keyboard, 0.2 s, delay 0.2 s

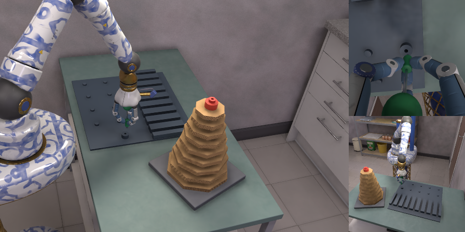R -62 997 1169, 1 100 0, -31 1 -95, 9, tips 0 -13 146, 12 6 146, -10 6 146. Base. Camera 1091, 7 63 77, 99 -11 0

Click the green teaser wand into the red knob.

> d24 r38 s16 q8
